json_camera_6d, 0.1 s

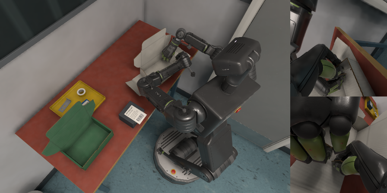R 176 -275 1403, 0 37 93, -73 64 -25, 0, tips 16 39 124, 20 52 125, 4 51 125, -13 50 121, -27 48 109. L 241 -246 1340, -42 8 90, -69 61 -38, 0, tips 16 -38 124, 20 -50 126, 5 -51 124, -12 -51 121, -27 -48 109. Base. Camera 1969, 3 -51 -86
{"right": {"position": [0.176, -0.275, 1.403], "rotation": [0.685, 0.675, -0.274, -0.728, 0.637, -0.252], "gripper": 0.000, "thumb": [0.016, 0.039, 0.124], "index": [0.020, 0.052, 0.125], "middle": [0.004, 0.051, 0.125], "ring": [-0.013, 0.050, 0.121], "little": [-0.027, 0.048, 0.109]}, "left": {"position": [0.241, -0.246, 1.340], "rotation": [0.583, 0.786, 0.205, -0.692, 0.613, -0.380], "gripper": 0.000, "thumb": [0.016, -0.038, 0.124], "index": [0.020, -0.050, 0.126], "middle": [0.005, -0.051, 0.124], "ring": [-0.012, -0.051, 0.121], "little": [-0.027, -0.048, 0.109]}, "base": [0.000, 0.000, 0.000]}

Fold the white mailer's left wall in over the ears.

{"right": {"position": [0.178, -0.273, 1.405], "rotation": [0.685, 0.671, -0.284, -0.728, 0.639, -0.249], "gripper": 0.000, "thumb": [0.017, 0.057, 0.117], "index": [0.020, 0.045, 0.122], "middle": [0.004, 0.046, 0.122], "ring": [-0.012, 0.048, 0.120], "little": [-0.027, 0.048, 0.109]}, "left": {"position": [0.237, -0.247, 1.343], "rotation": [0.582, 0.785, 0.211, -0.690, 0.614, -0.384], "gripper": 0.000, "thumb": [0.016, -0.044, 0.122], "index": [0.020, -0.047, 0.125], "middle": [0.005, -0.050, 0.123], "ring": [-0.012, -0.050, 0.121], "little": [-0.026, -0.048, 0.109]}, "base": [0.000, 0.000, 0.000]}
